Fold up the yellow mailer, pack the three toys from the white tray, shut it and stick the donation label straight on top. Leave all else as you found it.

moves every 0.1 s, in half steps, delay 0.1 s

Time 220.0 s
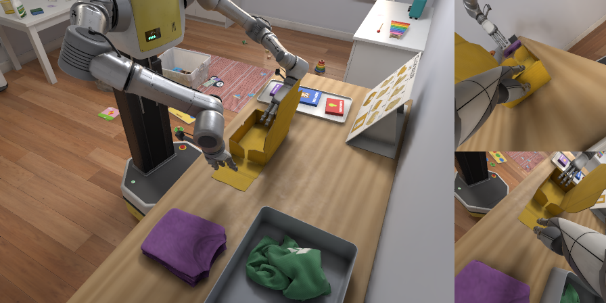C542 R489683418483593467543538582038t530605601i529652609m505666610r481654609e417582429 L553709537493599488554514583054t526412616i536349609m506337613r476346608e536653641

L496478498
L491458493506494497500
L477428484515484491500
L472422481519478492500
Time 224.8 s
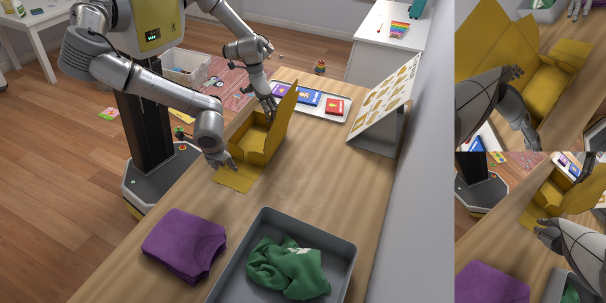C542 R489684418483593467543538582038t530605601i529652609m505666610r481654609e417583429 L526680512483596521438473574104t506539615i525359613m507359614r489358610e535660601

R485546491488500505500 L496570504t501491509i500511510m500510510r500511509
R485544493490500505500e518522504 L494570503500502500500t501488509i500511509m500511509r500511509
R488542497494500503500e520520506 L494570503t501489506i500511508m500511508r500511509
R494540499496500502500 L494568501498502500500t501490504i500506504m500506504r500504504
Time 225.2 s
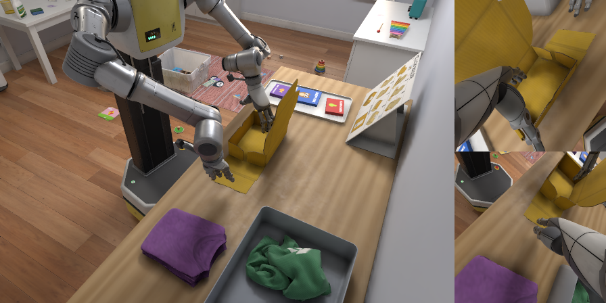C542 R486693415478589460541545579038t530605601i529652609m505666610r481654609e420587430 L524695513483596522440472575104t507528625i525372625m506371625r489371621e531664606

R496538502 L496562502t500495503i500502501m500501500r500504503
R500530504498500500500 L498552500t498495504i500506502m500503500
R500516504 L504536498t499509496i500501501m500502501
L510522497t499506497m500502502
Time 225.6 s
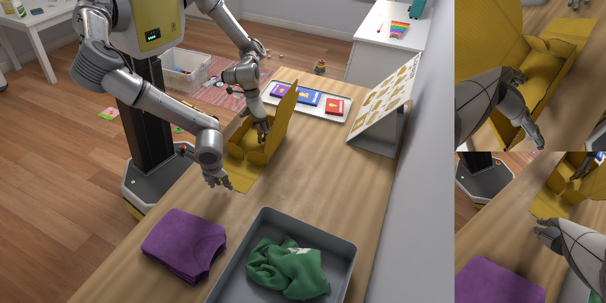C542 R485701415478588459541547578038t530605601i529652609m505666610r481654609e421591431 L524706512483596522440472575104t508520629i525377628m506375627r489376625e528667608

L512520497t500501498
L512524497t500498500
L508524501t500497500
Lt500498501i499500500r500502501
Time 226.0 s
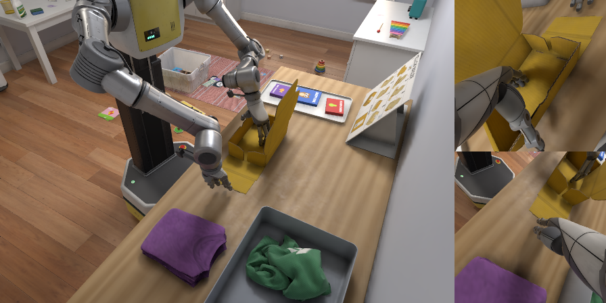C542 R485701415478588458541547578038t530605601i529652609m505666610r481654609e422591431 L526708511485597518440476576104t507523627i525381630m507385630r489376625e527668608

Lt499495502i500501500m499493499r500505503
Lt499495502i500501501m499494500r500507504
Lt499495501
Lt499496501
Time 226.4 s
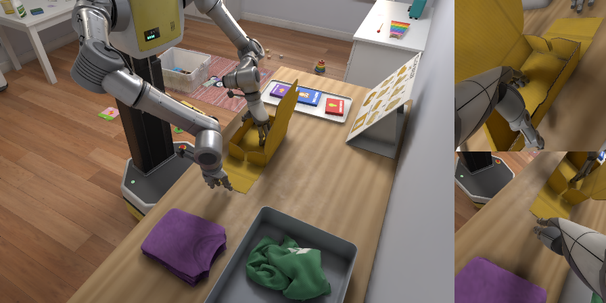C542 R485701415478588459541547578038t530605601i529652609m505666610r481654609e422592431 L527708510486597517440478577104t508521628i525383631m507385630r489381628e527668608

R502498500 Lt500494502i499502502m500498502
Lt499496501r500503502
R502498500 Lt499496501
Lt499498500
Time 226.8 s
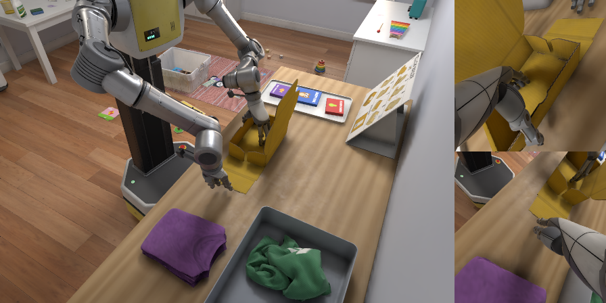C542 R485701415478588459541547578038t530605601i529652609m505666610r481654609e422592431 L527708510486598517440478577104t508516629i526384633m507384631r489384630e527668609

Lt499499500i499501500
Lt499502499i499499499
R502506500 Lt499503499m500496501
R502516502 Lt499503499
R502522502 Li499498500
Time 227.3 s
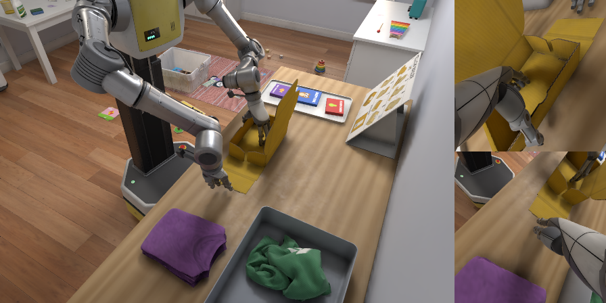C542 R485702415478588459541547578038t530605601i529652609m505666610r481654609e422593431 L527708510486598517440478577104t508518628i526385632m507385631r489386631e527668608

R500522502
R503516506
R505508512 Li499499500m500497501r500501500
R509506517 Li499495497m500493499r500495497
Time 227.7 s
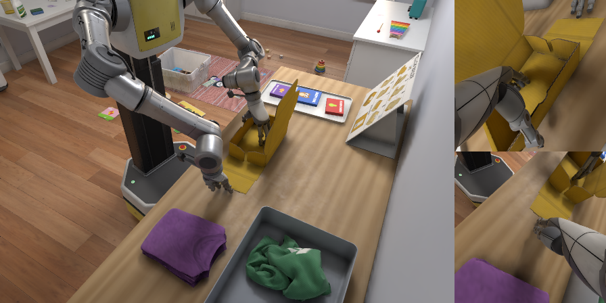C542 R486705415479589459541546579038t530605601i529652609m505665610r481654609e423595431 L527708510486598517440478577104t508519628i526385633m507385631r489386631e527668609

R509506517 Li499494496r500490494
R507502515502500500500m499502498
R503500508508500497500
R502494502515500493500m500505495 Li499497500m500496502r500501501
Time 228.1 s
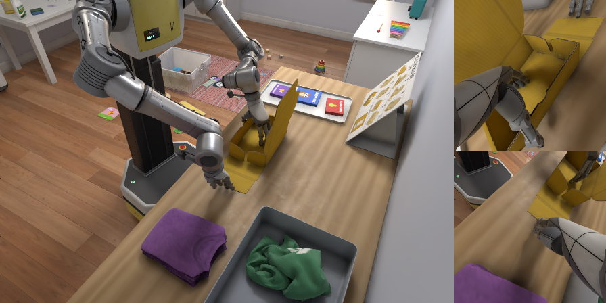C542 R487705418480590462542543580035t530605601i529652609m504659617r481654609e422596431 L527708510486598517440478577104t508519628i526383631m507384630r489377626e527668609

R502490502517500491500m500506493e484506497 Li499500502m500498503r500511506
R504488504519500492500m500508492 Le505494488
R505490508519498490500m500509490
R505496508515498493500m499510489 Lr499500500
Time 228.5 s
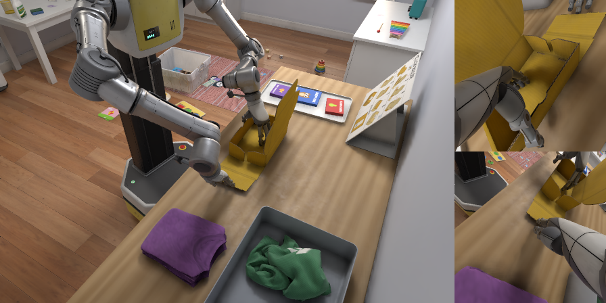C542 R487703418485595472544532584034t530605601i529652609m505657619r481654609e419597430 L527708510487598517440478577104t508519628i525385633m506385631r489385630e527667609

Rm500514484 Lr499500500
R505498510m500514483
Rm500513483
Rm500513483
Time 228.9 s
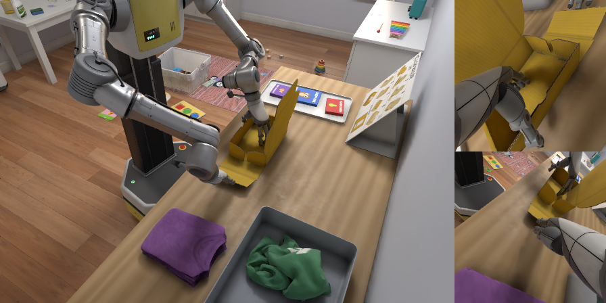C542 R487703418488597477545526586036t530605601i529652609m504660617r481654609e417599429 L527708510487598517440479577104t508519628i525385633m506385631r488387631e528667609

R506500505500500500500m500510485
Rm500508488
Rm500506489
Rm500505490
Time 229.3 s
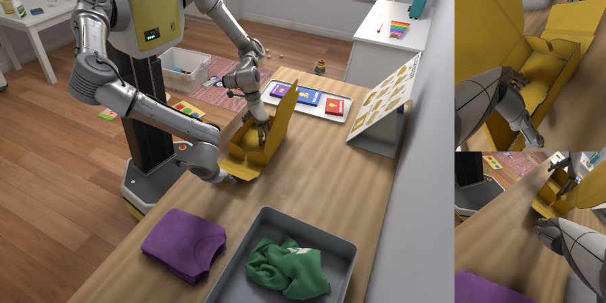C542 R488703419488597478545525586040t530605601i529652609m505670605r481654609e417599429 L527708510487598517440479577104t508519628i525385633m506385631r488387631e528667609

Rm500504491
R501500506m500503492
R502502520502500498500
R505504535504500498500m500502494
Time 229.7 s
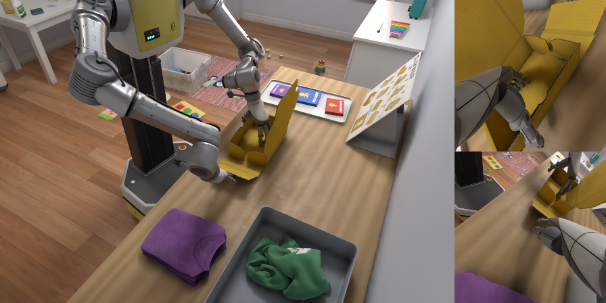C542 R488703419488597478545525586042t530605601i529652609m504672601r481654609e417599429 L527708510487598517440479577104t508519628i525385633m506385631r488387631e528667609

R509498539504500498500m500497501
R510488541504500498500m501498502e504486500
R513470539504500498500m501498503
R513458539m501500502
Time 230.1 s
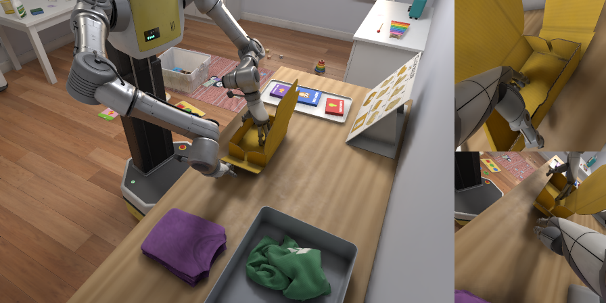C542 R489702428490598481546522586040t530605601i529652609m504670601r481654609e417596429 L527708510487598517439479577104t508519628i525385633m506384631r488387631e528667609

R515454539502500498500m500499503
R514456541m500499502
R516458546i500503496m501499502e508466503
R516462550m501500501
